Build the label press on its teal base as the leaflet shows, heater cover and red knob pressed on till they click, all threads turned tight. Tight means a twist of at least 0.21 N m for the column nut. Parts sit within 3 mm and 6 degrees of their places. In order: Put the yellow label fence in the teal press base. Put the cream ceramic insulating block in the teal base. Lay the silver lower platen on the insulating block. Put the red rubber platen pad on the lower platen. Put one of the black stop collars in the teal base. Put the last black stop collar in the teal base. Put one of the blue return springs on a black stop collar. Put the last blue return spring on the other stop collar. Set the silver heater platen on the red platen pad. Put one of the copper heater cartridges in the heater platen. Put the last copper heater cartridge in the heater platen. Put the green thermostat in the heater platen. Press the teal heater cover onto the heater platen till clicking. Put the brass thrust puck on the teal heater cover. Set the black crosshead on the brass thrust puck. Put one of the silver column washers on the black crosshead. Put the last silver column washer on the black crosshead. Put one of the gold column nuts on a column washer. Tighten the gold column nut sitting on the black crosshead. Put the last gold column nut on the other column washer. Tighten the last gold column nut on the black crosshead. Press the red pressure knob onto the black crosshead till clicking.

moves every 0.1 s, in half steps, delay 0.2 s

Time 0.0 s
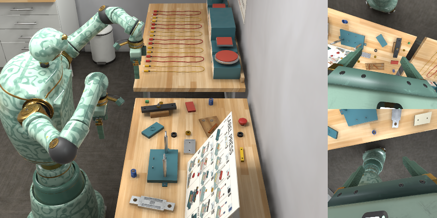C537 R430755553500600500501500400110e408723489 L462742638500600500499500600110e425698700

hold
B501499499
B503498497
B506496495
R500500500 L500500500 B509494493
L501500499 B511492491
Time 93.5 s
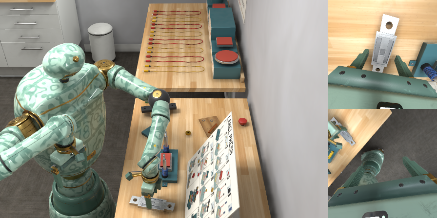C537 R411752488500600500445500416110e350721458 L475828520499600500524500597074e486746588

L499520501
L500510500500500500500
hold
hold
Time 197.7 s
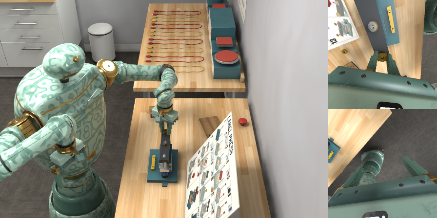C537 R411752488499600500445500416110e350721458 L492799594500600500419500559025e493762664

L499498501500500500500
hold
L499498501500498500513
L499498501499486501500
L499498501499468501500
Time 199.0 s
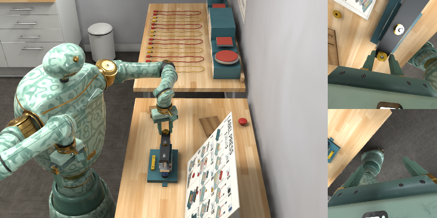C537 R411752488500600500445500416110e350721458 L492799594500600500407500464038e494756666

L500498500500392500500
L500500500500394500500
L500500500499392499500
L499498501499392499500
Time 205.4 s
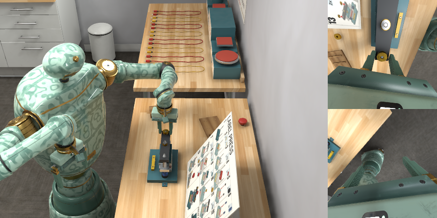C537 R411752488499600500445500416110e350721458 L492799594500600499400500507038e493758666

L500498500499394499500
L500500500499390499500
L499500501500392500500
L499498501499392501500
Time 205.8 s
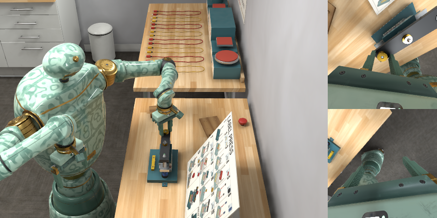C537 R411752488499600500445500416110e350721458 L492799594501600500428500431038e494753667

L500498500500392500500
L500498500500392500500
L500498500500392500500
L499500501500390500500
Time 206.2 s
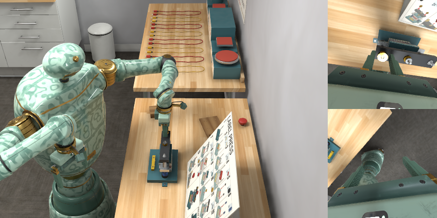C537 R411752488499600500445500416110e350721458 L492799594501600500503500400038e495749667

L500500500499390499500
L500498500499392499500
L499498501499392501500
L499500501499392501500
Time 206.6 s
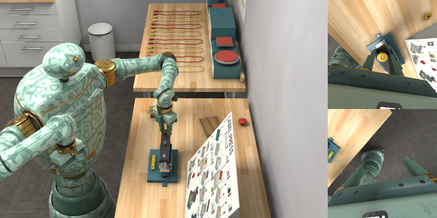C537 R411752488499600500445500416110e350721458 L493799594501600500576499435038e495746667

L499500501500392500500
L499498501500392500500
L499498499499390501500
L500498500499392501500
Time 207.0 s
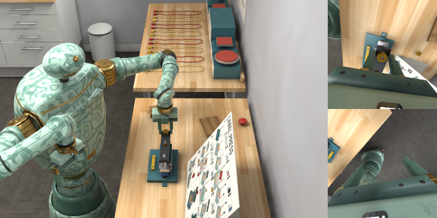C537 R411752488499600500445500416110e350721458 L493799594501600501599499511038e495743667

L499498501500394500500
L499500501500398500500
L499500499500436500500
L500498500
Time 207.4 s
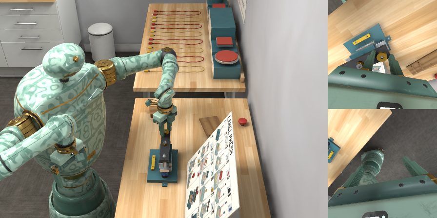C537 R411752488499600500445500416110e350721458 L492799594500600501559499581038e495739667

hold
hold
L499500501500514500462
L500500500497532500500
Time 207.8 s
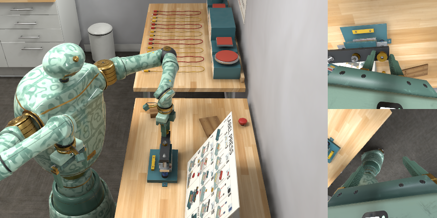C537 R411752488499600500445500416110e350721458 L492799594500600501534499594038e495738667

L501500501499560499500
L501500501500586500500
L500500500500598500500
L500500500500598500500
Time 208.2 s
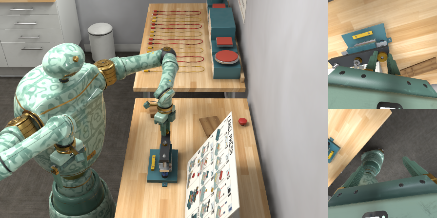C537 R411752488500600500445500416110e350721458 L492799594500600500556500583027e495740667

L500500500499598499500
L500500500499600499500
L500500500500600500500
L500500500500598500500
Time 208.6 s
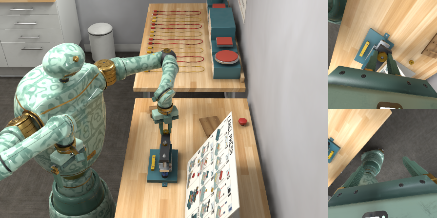C537 R411752488500600500445500416110e350721458 L492799594500600500597500522027e495742667

L499500499500600500500
L499500499499600499500
L497500500499598499500
L497500500499600499500
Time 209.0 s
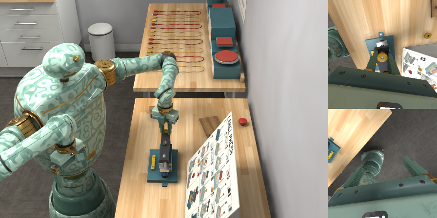C537 R411752488500600500445500416110e350721458 L493799594499600500586501449027e495745667

L497500500500600500500
L499500501500598500500
L499500501500598500500
L499500501500602500500
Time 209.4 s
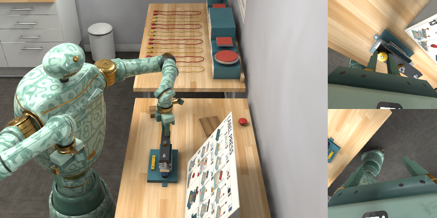C537 R411752488500600500445500416110e350721458 L492799594499600500528500404025e495748667

L499500501499602499500e497524497
L499500501499602499500
L499500501500602500500
L500500500500594500500
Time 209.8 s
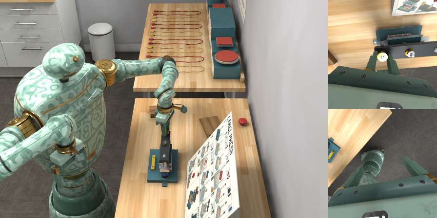C537 R411752488500600500445500416110e350721458 L492799594499600500455500410028e494752667

L499500499500558500500
L499498499500520500500
hold
hold
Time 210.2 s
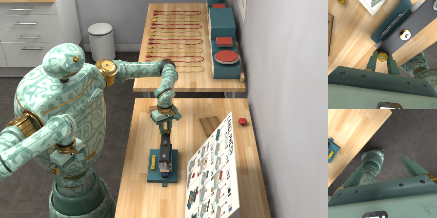C537 R411752488500600500445500416110e350721458 L492799594499600500412500453027e494755666

L499498499499544499500
L499498499499578499500
L499500499499556499500
L497500500500522500500
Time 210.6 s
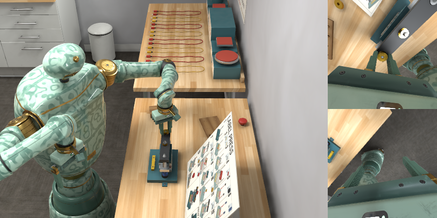C537 R411752488499600500445500416110e350721458 L492799594500600500406500467027e494756666

hold
hold
L497500500499498501519
hold
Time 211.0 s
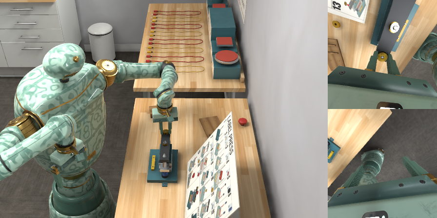C537 R411752488499600500445500416110e350721458 L492799594500600500400500492026e494757666

hold
hold
L501490501
L501476501501500499500
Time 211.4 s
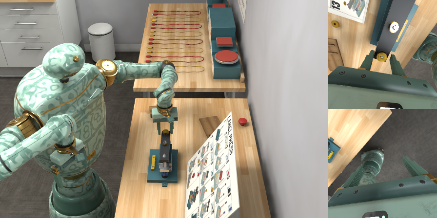C537 R411752488500600500445500416110e350721458 L492799594500600499400500491045e494758666

L513464498497498497500
L532460494491490498500
L562464494486480498500
L592474496480472498500
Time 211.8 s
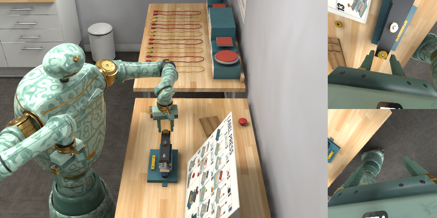C537 R411752488500600500445500416110e350721458 L493794594501600499400500491045e494755666

L606496498477468496500
L608522503475468491500
L604548504475466489500
L588570504475466489500
